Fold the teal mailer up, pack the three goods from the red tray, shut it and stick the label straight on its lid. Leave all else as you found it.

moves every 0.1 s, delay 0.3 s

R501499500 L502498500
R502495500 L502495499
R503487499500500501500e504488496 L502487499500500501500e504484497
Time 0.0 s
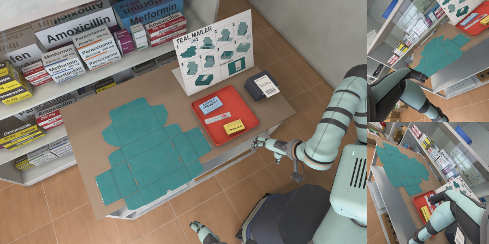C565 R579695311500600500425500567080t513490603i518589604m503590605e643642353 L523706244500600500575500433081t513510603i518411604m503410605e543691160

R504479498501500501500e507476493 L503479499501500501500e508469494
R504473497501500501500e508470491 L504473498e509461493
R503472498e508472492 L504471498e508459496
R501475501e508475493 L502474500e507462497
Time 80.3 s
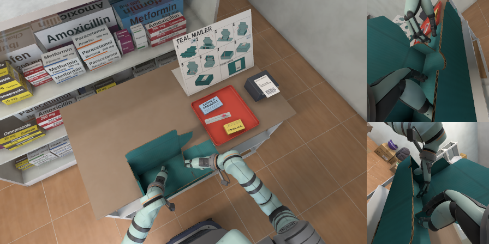C565 R513739310466593516406465504013t513526604i518553605m504552605e598733258 L481748296484598507475503403081t512511603i518411604m504408605e448729209

R520496518494495500500t500496500i500504500m500504500e511489518 L498509498i501503500m499506502
R519497515495495500500t500496500i500504500m500503500 Lt507495502i500504501m499506502
R518497513496496500500t500496500i500504500m500503500 Lt507494502i500506502m499507502
R516498511497496500500t500496500i500504500m500504500 Li500509503
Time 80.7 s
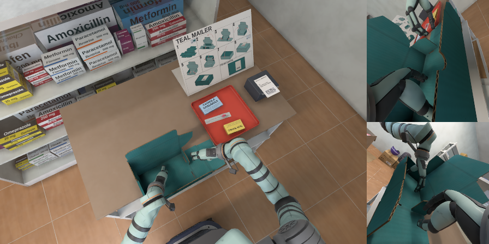C565 R522738319466594506406466501022t512522604i518556605m504557605e604728267 L481749296484598507474502403081t512512602i518411604m504408605e448729209

R516499508498496499500t500496500i500504500 Lm499508502
R517499501499496499500t500495500i500505500m500505500 Lt508493502i500510502
R520500492500496499500 Li500511502m499508502
R525502480501496498500t501495500i500504500m500505500 Lt508492502i500512503m499508502
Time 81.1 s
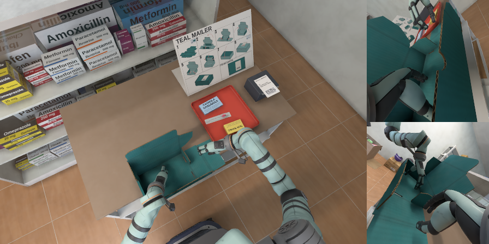C565 R530737324465594498406465496031t512518604i518561605m504561605e609723273 L481749296484598507474503403081t512512602i518412604m504408605e448729209

R528504470500496498500e524498474 Lt508491502i500513503m499508502
R525504466500497498500t500495500i500505500m500505500e522499470 Lt508490503
R518504466500498497500i500503500m500503500e519499470 Lm499509502
R509506465500499496500t500495500i500505500m500505500e513500472 Lt508490503
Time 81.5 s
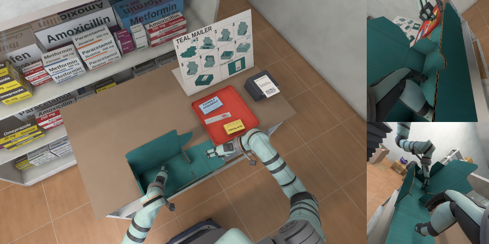C565 R540738318467594497406467491041t513513604i518566605m504566605e617720270 L481748296484598507474503404081t512513602i518413605m504409605e448729209

R497507471500500496500t500496500i500504500e504503480
R483506488e492507497 Lt508490502
R474505505499501498500e482509513 Lt508491502m501506501
R471502519499503498500 Lt508492501
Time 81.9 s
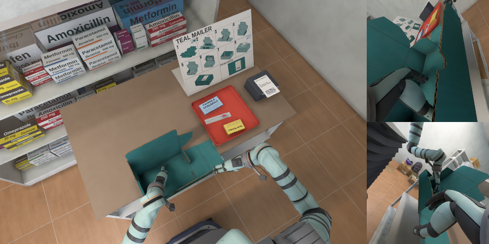C565 R547741303472596497405472489050t513508604i518571605m504571605e625720256 L481748296484598508474503403081t512512603i517414605m502412606e448729209

R469499523500504497500 Lt508493501m501504500
R464498515501506496500 Lt507494501m501503500
R461498502501508496500m499501500e472510512 Lt507496500m502502500
R462497489500510495500e472512502 Lm502501500
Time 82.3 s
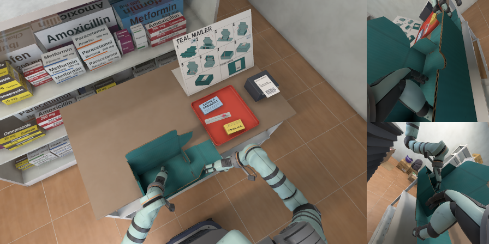C565 R536743307475597497404475492054t512506604i518573605m504572605e618723260 L481748296484598507474503403081t513511603i518415605m502414606e448729209

R466497479500511495500e476512495 Lm502500500
R474497472500511496500e481512486 Lt507497500m502499500
R482497470500510497500i500501500e486512481 Lm501498500
R491498472500508498500 Lt508496501
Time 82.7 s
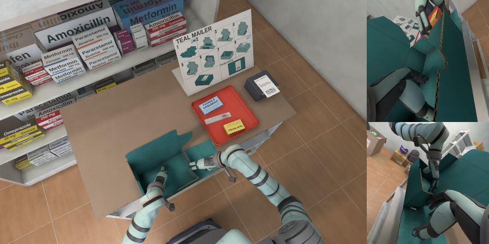C565 R520742306482598500402482504054t512506604i518572605m503573605e606727267 L480748296484598507474503403081t514510603i518415605m503414606e448729209

R497499479500505499500 Lm501497500
R499499490 Lt507495501m501496500
R500496501 Lt506495501
R501487513500500500500 Lm500497500
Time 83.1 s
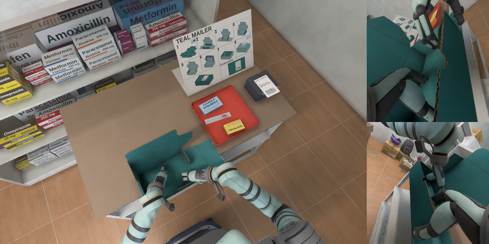C565 R514741295486599502402486517054t513506604i518573605m503573605e600732260 L480748296484598507474502403081t514510602i518415605m504414605e448729209

R504478517 Lt505496501m500497500
R511472508500500502500
R513474500500500503500e511494507
R507485498500500502500
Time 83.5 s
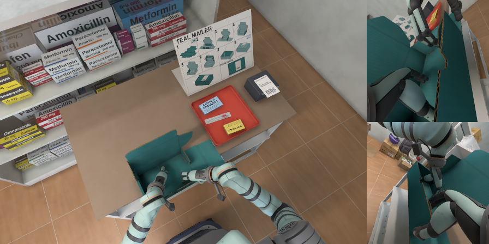C565 R514738296486599502403486519055t513506604i518573605m503573605e600732261 L481748296484599506474502403081t514510603i517415605m504411605e448729210

Lt505496501i501511502m499501500
hold
Lt504496500
Lm500501500
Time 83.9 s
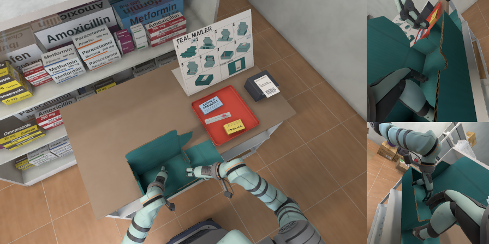C565 R518729296483599503403483519055t513506604i518573605m503573605e603729266 L481748296484599507474502403081t514510603i517415605m504409606e448729210

hold
hold
hold
hold
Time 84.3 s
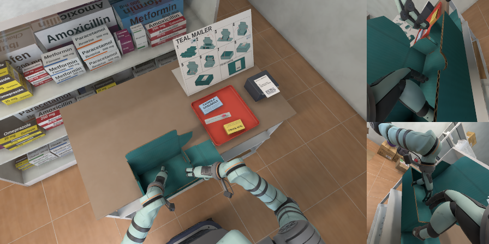C565 R518729296483599503403483519055t513506604i518573605m503573605e603729266 L481748296484599507475502403081t514511602i517415605m503410605e448729209

Lt503496501
hold
hold
Li502511502
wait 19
Lt502496500
hold
hold
hold
hold
Lt503495501
hold
Lt503494502
hold
hold
hold
Lt503493502
hold
hold
hold
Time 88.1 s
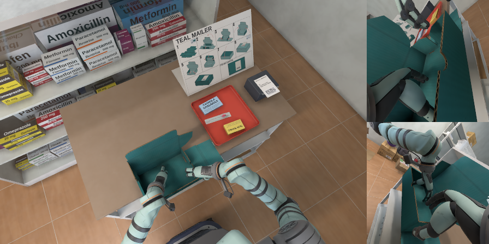C565 R518729296483599503403483519055t513506604i518573605m503573605e603729266 L481748296484599506475502403081t514510602i518415605m503410605e448729209

Lt502494501
hold
hold
Lt502495500
hold
Lt502496500
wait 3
Lt502495501
R511499501501498503500
R532500503501495510500
R544502503501493515500t500497500i500503500m500503500e540495457 Lt502494502
R546502503502494516500e532494452
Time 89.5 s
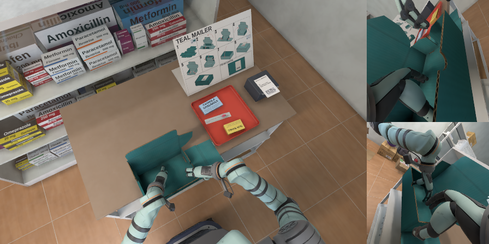C565 R519729297482598503403482518055t513506604i518573605m503573605e603729266 L481748296484599507475503403081t514510602i518415605m503410605e448729209

R541505504503496516500t500496500i500504500m500504500e522495453
R536510503503499516500t500497500e511497455
R532517503502502517500t500496500i500504500m500504500e500501456
R529524503502504517500e491503461
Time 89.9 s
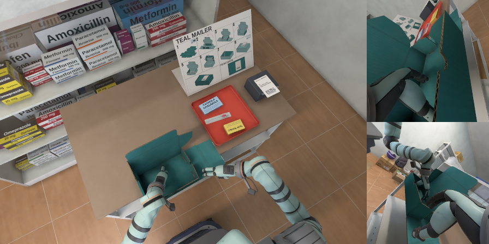C565 R537730298461592503408461509059t512503604i518576605m503575605e618727249 L481748296484599507475503403081t513511602i517415605m503410605e448729209

R525530502502505516500t500496500i500504500m500504500e484505467
R521535501502505515500e479507476
R515537501502505515500t500495500i500504500m500505500
R508537501503505515500 Lt502495501
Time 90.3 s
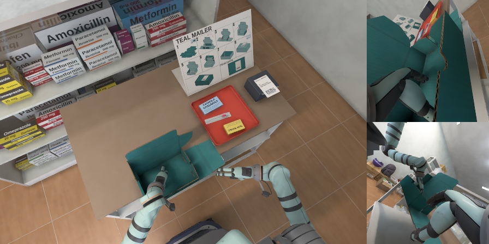C565 R550739299438578508422438510067t512500604i518580606m503579605e619726230 L481748296484599506475502403081t513510602i517415605m503410605e448729210

R502535501503504513500t500496500i500504500m501505500e483508502
R499532503502503511500t500497499i500503499 Lt502496500
R497531505502504510500t500496499i500504499m500505500
R493530508502504509500
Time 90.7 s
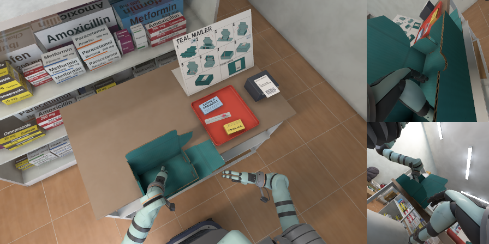C565 R556753300424563515439422513076t512495604i518584605m503584605e609730223 L481748296484599506475502403081t513510602i517415605m503410605e448729210

R488523512502503507500
R480512515501502504500m500501500 Lt503496501
R475504517500502501500
R473501517
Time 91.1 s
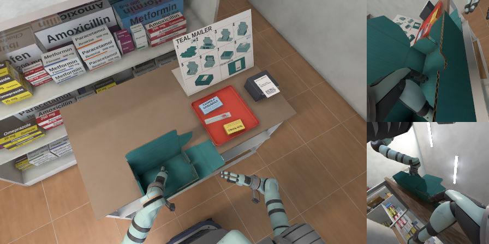C565 R553768303414546522455411512080t512490603i518589604m503589605e601734229 L481748296484599507475502403081t513510602i517415605m503410605e448729209

R479491512500500499500 Lt503495501
R491475506500499499500
R498465502500496499500
R500464502499492498500
